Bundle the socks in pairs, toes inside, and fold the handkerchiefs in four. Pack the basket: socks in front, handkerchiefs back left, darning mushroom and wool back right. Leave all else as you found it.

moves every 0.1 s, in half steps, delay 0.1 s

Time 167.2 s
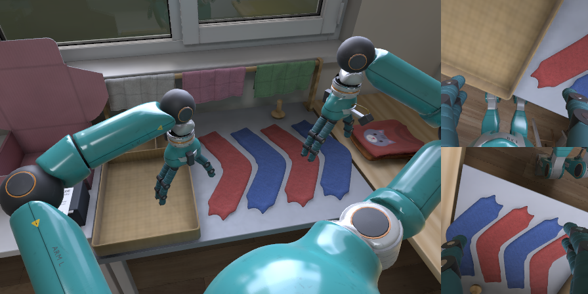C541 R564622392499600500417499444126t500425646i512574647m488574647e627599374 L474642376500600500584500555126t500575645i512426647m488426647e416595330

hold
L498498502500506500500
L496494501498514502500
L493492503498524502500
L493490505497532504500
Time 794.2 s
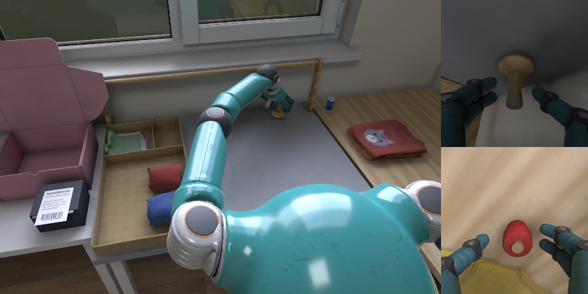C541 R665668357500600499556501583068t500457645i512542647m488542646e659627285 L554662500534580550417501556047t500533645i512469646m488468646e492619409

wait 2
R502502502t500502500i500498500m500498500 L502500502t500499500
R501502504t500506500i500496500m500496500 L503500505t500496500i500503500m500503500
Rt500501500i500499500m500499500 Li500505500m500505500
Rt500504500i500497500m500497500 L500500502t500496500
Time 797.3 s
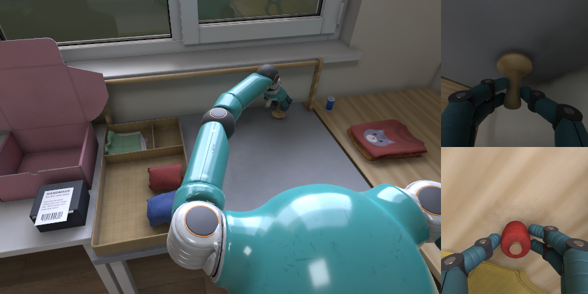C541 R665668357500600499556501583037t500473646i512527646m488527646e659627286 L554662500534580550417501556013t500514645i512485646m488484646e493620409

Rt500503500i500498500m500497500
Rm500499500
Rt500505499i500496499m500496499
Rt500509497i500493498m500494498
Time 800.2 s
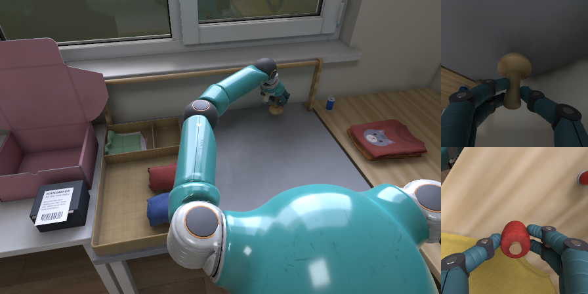C541 R665651359500600499556501583032t500475645i512524646m488524646e661615289 L549653494532580552414501552011t500514645i512486646m488486646e480613409

R485474540500494500500 L466484472498492500500
R483476544500494500500 L466486474498490500500
R482476546500494500500e527476545 L468484472500490500500
R482476546502492500500 L468484472500492500500
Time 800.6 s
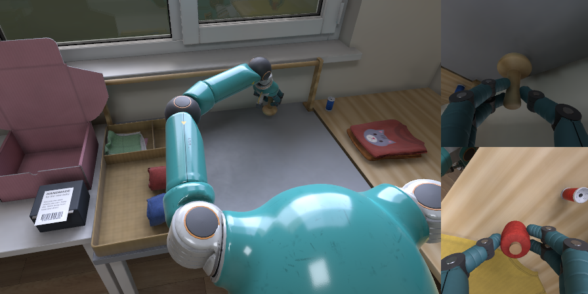C541 R662645367500600499552501585032t500475645i512524646m488524646e666608296 L541650489528580553411501546011t500514645i512486646m488486646e470609407

R485478544502492500500 L468484472500492500500e464474486
R483478544500494500500 L466484474500492502500
R482478546500494500500 L466484474498492500500
R478482545500492500500 L468484472498492500500
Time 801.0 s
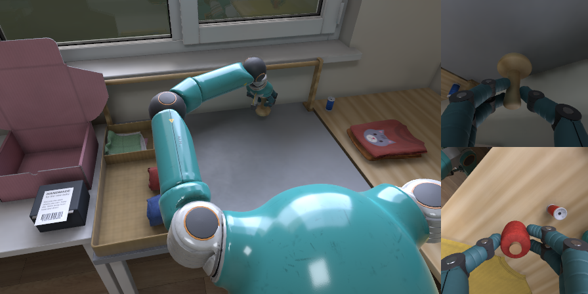C541 R658640377500600499548501588032t500475645i512524646m488524646e671603307 L534646483524580556408500540011t500514645i512486646m488486646e461604404

R475488542500492500500e521498556 L468484472500492500500
R471494542500492500500e526512563 L465486476500490500500
R468496543502490500500e522510562 L463490480500490500500
R467496541502490500500e516506561 L460492485500492500500
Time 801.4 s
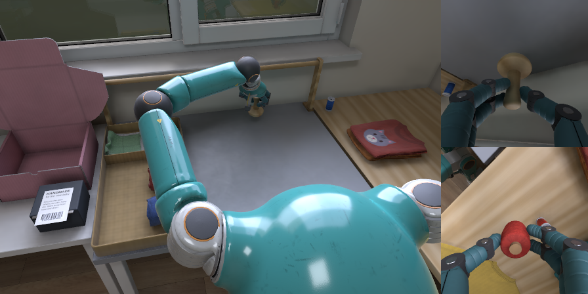C541 R652637386500600499542501591032t500475645i512524646m488524646e675601320 L526643477521580557406501533011t500514645i512486646m488486646e453601400

R465498541500490500500e515510567 L458496487498490502500
R465498541500490500500e511504567 L457498489498490502500
R467498541500490500500e506496562 L457498491500490500500
R467498541500490500500e504502563 L455500492500490500500
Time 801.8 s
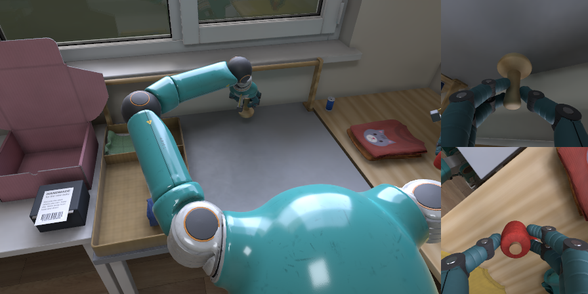C541 R645636395500600499535501594032t500475645i512524646m488524646e678603334 L517642474516580558404500527011t500514645i512486646m488486646e447599397

R467498541500490500500e503510567 L455500492500490500500
R467496541502490500500e497506568 L455498492500490500500
R469496539502490500500e496504560 L457498491500492500500
R480500523 L475500494
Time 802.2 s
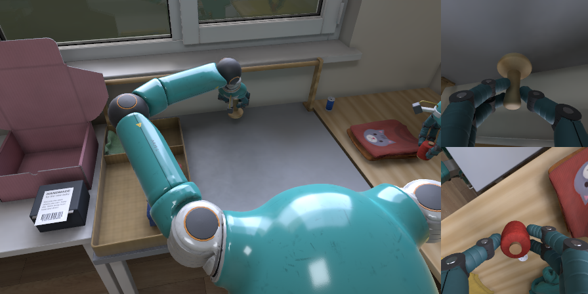C541 R638635404500600500528500596032t500475645i512524646m488524646e679603348 L507641472512580559402501519011t500514645i512486646m488486646e441599393

R493500507 L492500499500498500500
hold
hold
R487498518500496500500 L482498497500496500500
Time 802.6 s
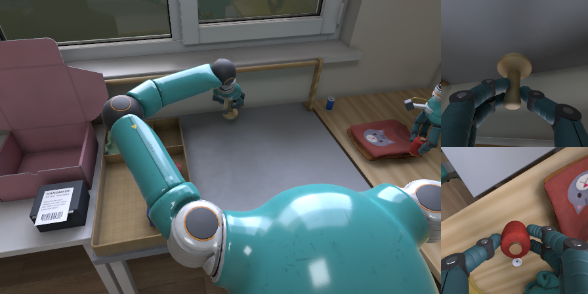C541 R635635407500600500525500597032t500475645i512524646m488524646e678604353 L504642472511580559401501517011t500514645i512486646m488486646e438599391

R472498536500492500500 L463498492500492500500
R464498543500490500500 L453500490500490500500
R465498541500490500500e484504562 L455500492500490500500
R463498538500490500500 L457498491500490500500
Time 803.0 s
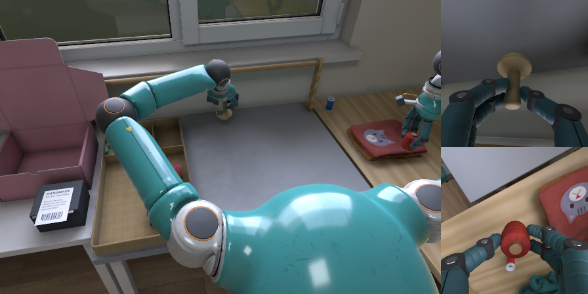C541 R630635413500600500521500598032t500475645i512524646m488524646e677603362 L497641470508580560401500512011t500514645i512486646m488486646e435599388

R462498534500490500500 L455498490500490500500
R457500529500490500500 L455498492500490500500
R453502525500490500500 L455500492500490500500
R452502522502490500500 L455500490500490500500
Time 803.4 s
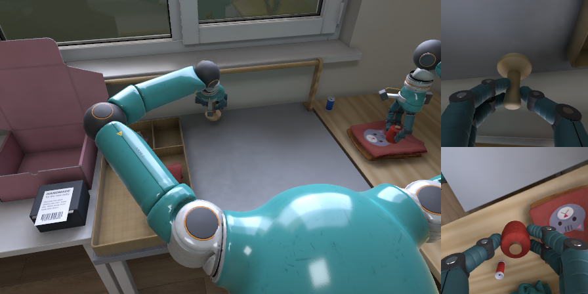C541 R622635421500600499513501599032t500475645i512524646m488524646e672603374 L488641468503580560400501505011t500514645i512486646m488486646e429599384

R452500520502490500500 L455498490500490500500t500491496i500506498
R452500520500490500500 L457498491498490500500e483496479
R452502522500488500500 L457500493498492500500e485494479
R450502522500488500500 L454500496500492502500
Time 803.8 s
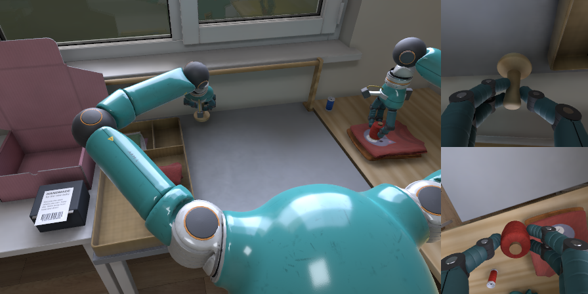C541 R611635426500600500506500600032t500475645i512524646m488524646e667602384 L478641467499580560400501497011t500514645i512486646m488485646e425600379

R450502522500490500500 L454502498500492502500
R452502522500490500500 L455506501500492500500
R452502520500490502500e466486531 L455506503500492500500
R452500520502490502500 L455504503500494500500
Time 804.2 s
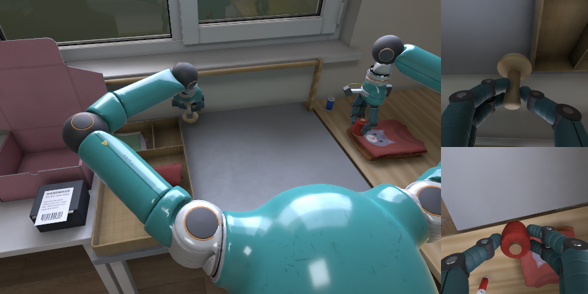C541 R601635431501600499497501600032t500475645i512524646m488524646e659602393 L468642466495580560400500491011t500514645i512486646m488485646e421600375

R452500522502490500500 L455504503500494500500
R452502522500490500500 L455506503500494500500
R452502520500490500500 L455506505502494500500
R452502520500490500500e459486526 L455504503502492500500
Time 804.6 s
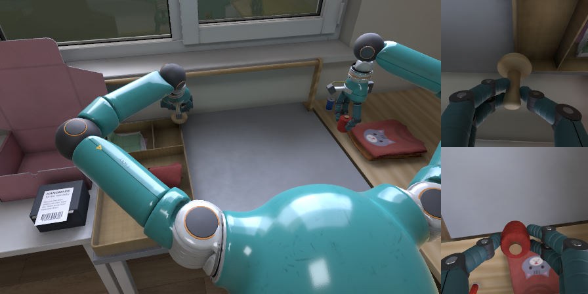C541 R590635435500600499490501599032t500475645i512524646m488524646e651599400 L458643467492580559401500487011t500514645i512486646m488485646e419601372

R452500520500490500500 L457504501500492500500
R461500518502492500500 L463504502
R471502513502494500500 L473502502500496500500
L486500500
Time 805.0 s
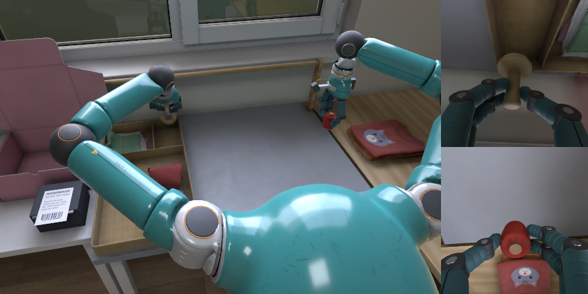C541 R580636440500600500483500598032t500475645i512524646m488524646e643597405 L448644468490580559402501482011t500514645i512486646m488485646e416603369

R496500501
L500500500
hold
hold
hold
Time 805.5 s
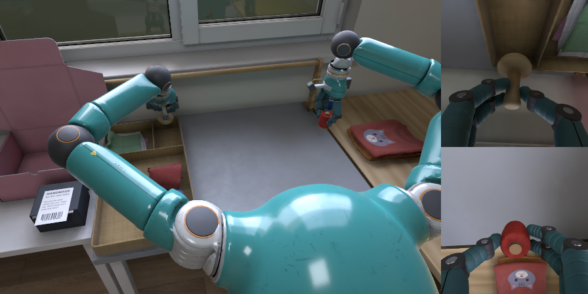C541 R578636440500600500481500598032t500475645i512524646m488524646e641597406 L447644468489580559402501481011t500514645i512486646m488485646e416603368

L502508500
L502516502e500500500
L500524502
L500528502
L500530500
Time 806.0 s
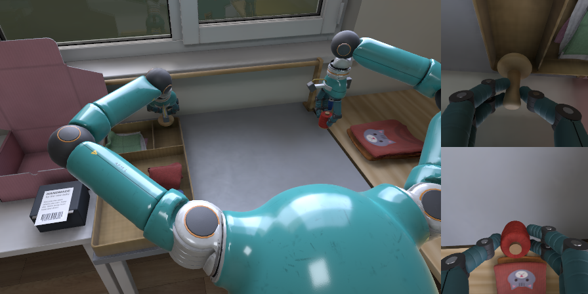C541 R578636440500600500481500598032t500475645i512524646m488524646e641597406 L447647468489580559402501480011t500514645i512486646m488485646e416603368

R500500500498500500500 L500530500
L500530502
L500530502
L500524502
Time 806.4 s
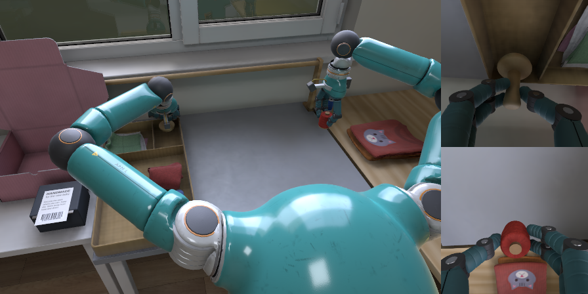C541 R578636440500600499481501598032t500475645i512524646m488524646e641597406 L447654468489580559402501480011t500514645i512486646m488485646e415606369

L500518500
hold
L502502500
hold
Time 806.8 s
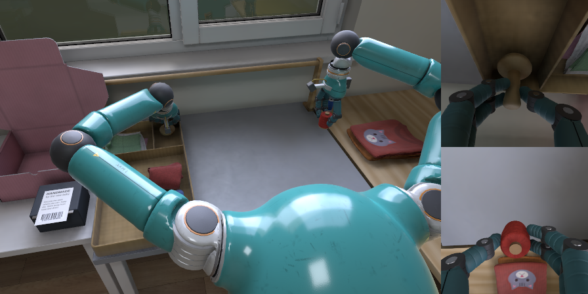C541 R578636440500600499481501598032t500475645i512524646m488524646e641597406 L447658468489580559402501480011t500514645i512486646m488485646e415607369

hold
hold
L500502500
hold
L500504500
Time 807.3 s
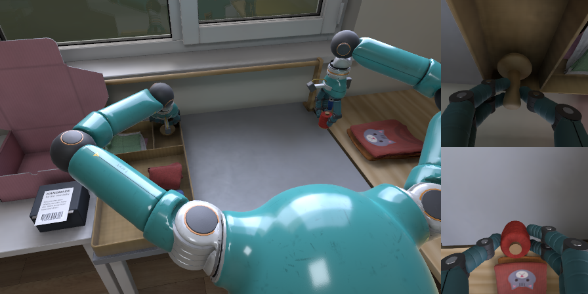C541 R578636440500600499481501598032t500475645i512524646m488524646e641597406 L447658468489580559402501480011t500514645i512486646m488485646e415607369

L500506500
L500508500
L500506500
L500506500
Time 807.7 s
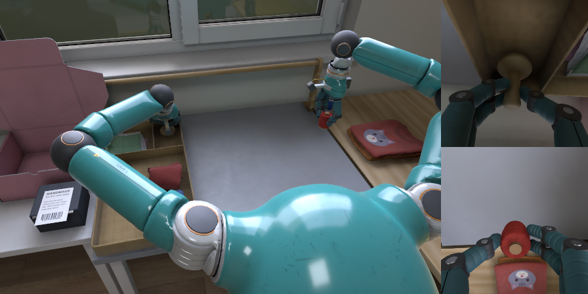C541 R578636440500600499481501598032t500475645i512524646m488524646e641597406 L447659469489580559402501481011t500514645i512486646m488485646e415608369

L500506500
L500506500
L500506500
L500508500
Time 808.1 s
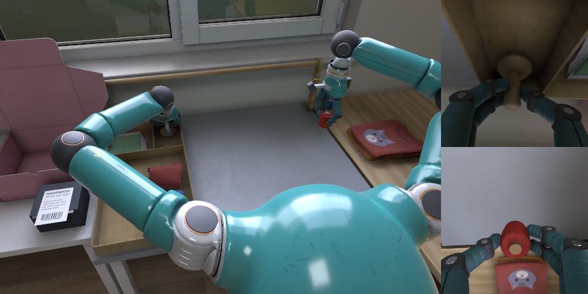C541 R578636440500600499481501598032t500475645i512524646m488524646e641597406 L447660469489580559402501481011t500514645i512486646m488485646e415608370

L500500500
hold
hold
hold
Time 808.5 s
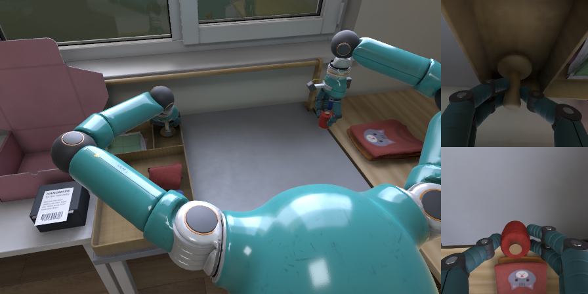C541 R578636440500600499481501598032t500475645i512524646m488524646e641597406 L447660469489580559402501481011t500514645i512486646m488485646e415608370

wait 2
Lt500492497
Lt500496499i500503499m500503499
Lt500501500i500499500m500499500
Lt500502500i500498500m500498500
Li500498500
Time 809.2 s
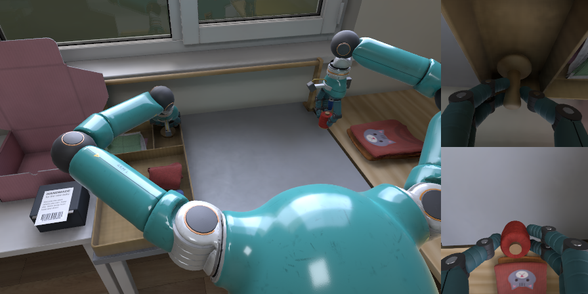C541 R578636440500600499481501598032t500475645i512524646m488524646e641597406 L447660469489580559402501481013t500515645i512485646m488484646e415608370

hold
Lt500501500i500499500m500499500
Lt500503500i500497500m500497500
Li500497500
hold
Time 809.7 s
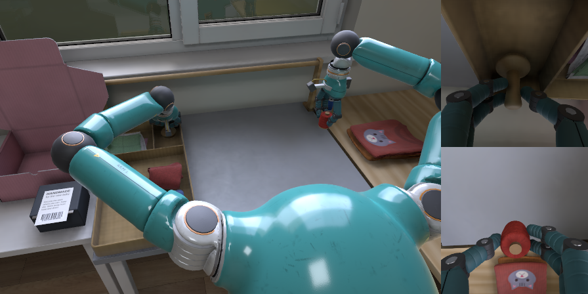C541 R578636440500600499481501598032t500475645i512524646m488524646e641597406 L447660469489580559402501481018t500517645i512483646m488482646e415608370

hold
Lt500502500i500499500
Lt500502500i500498500m500499500
Lt500505500i500495500m500496500
Lt500505500
hold
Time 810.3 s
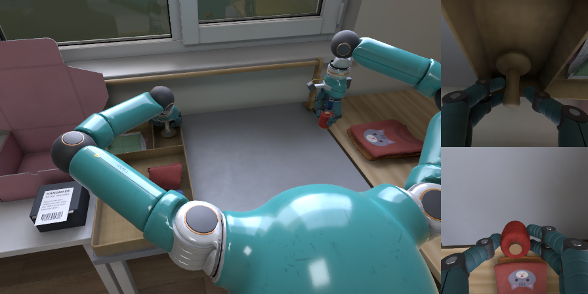C541 R578636440500600499481501598032t500475645i512524646m488524646e641597406 L447660469489580559402501481026t500522645i512478646m488479646e415608370

Lm500498500
Lt500504500i500496500m500496500
hold
hold
hold
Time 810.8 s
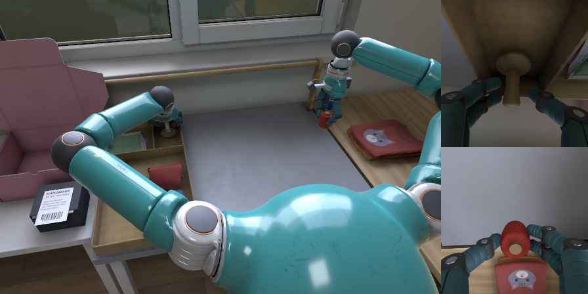C541 R578636440500600499481501598032t500475645i512524646m488524646e641597406 L447660469489580559402501481036t500527645i512474646m488474646e415608370

Rt500510498m500491498
hold
hold
hold
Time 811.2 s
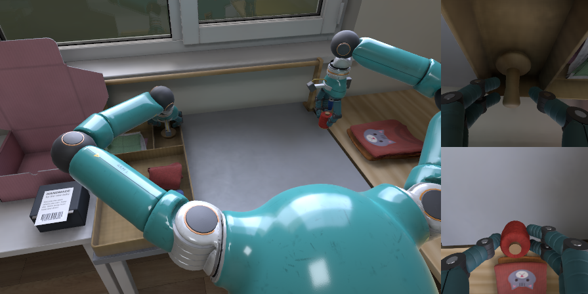C541 R578636440500600499481501598032t500475646i512524646m488524646e641597406 L447660469489580559402501481038t500528645i512473646m488473646e415608370

L501492494t500502500i500498500m500498500
L502484486
L505476483
L505474481
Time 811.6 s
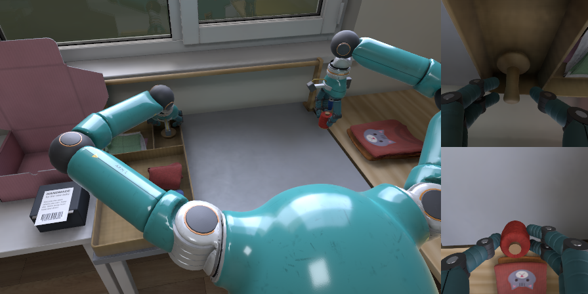C541 R578636440500600499481501598032t500475646i512524646m488524646e641597406 L447658467489580559402501481041t500530645i512471646m488472647e415608368

L504472478
L504470478
L505470481496500499500
L505472481494500499500
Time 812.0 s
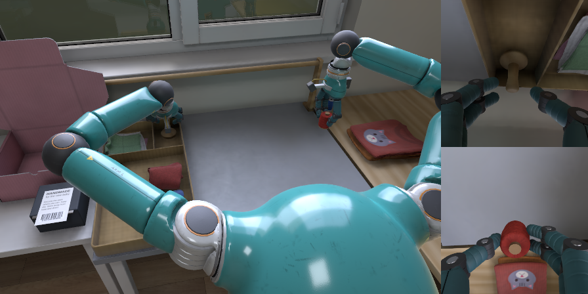C541 R578636440500600499481501598032t500475646i512524646m488524646e641597406 L448652462489580559402501480042t500530645i512471646m488471647e413606365

L505472481494500499500
L508472479492500499500
L508472479492500499500
L505472481492500499500
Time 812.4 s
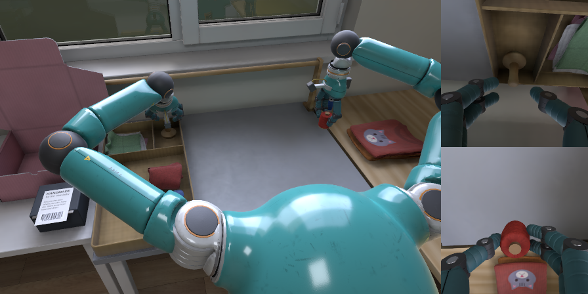C541 R578636440500600499481501598032t500475646i512524646m488524646e641597406 L450646457489583555402500481042t500530645i512471646m488471647e413603364

L505472481492500499500
L505472481492500499500
L505478483494500499500
L504484488496500499500
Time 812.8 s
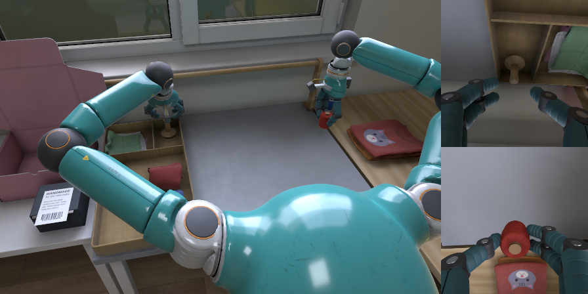C541 R578636440500600499481501598032t500475646i512524646m488524646e641597406 L451640453490586550402500481042t500530645i512471646m488471647e414601363

L503492494
hold
L500500500
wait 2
L510494488498502502500e503488496
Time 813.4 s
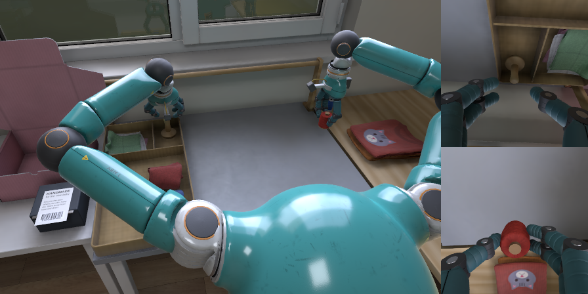C541 R578636440500600499481501598032t500475646i512524646m488524646e641597406 L451638452490587549402500481042t500530645i512471646m488471647e414600363

L520488475496506501500
L531480463493508503500
L536478457493508503500
L540478456493508503500
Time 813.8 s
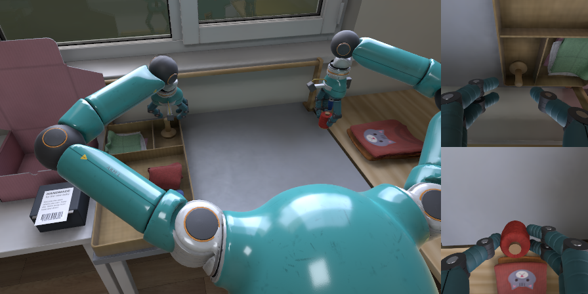C541 R578636440500600499481501598032t500475646i512524646m488524646e641597406 L456635446491588547401498485042t500530645i512471646m488471647e414598362

L538478456491508503500
L540478456491510503500
L538478456491510503500
L538476456492508501500
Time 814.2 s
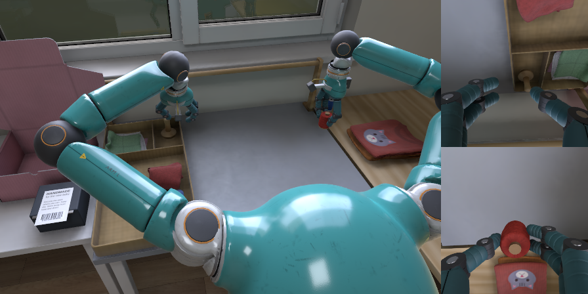C541 R578636440500600499481501598032t500475646i512524646m488524646e641597406 L465631436492590543400495492042t500530645i512471646m488471647e415595361

L538478456492508501500
L540478456493508503500
L540478456493508503500e513476504
L538476456491508503500
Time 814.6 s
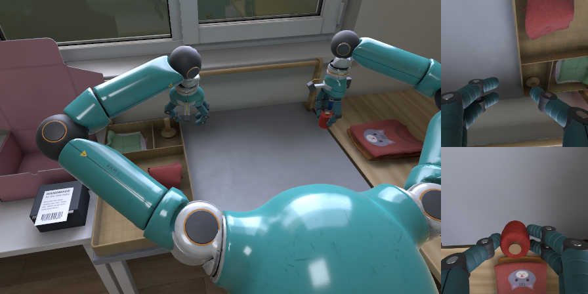C541 R578636440500600499481501598032t500475646i512524646m488524646e641597406 L473626426493592538400493498042t500530645i512471646m488471647e417592362

L536478457491510503500
L530482465494508501500
L523488473496504501500
L513492486
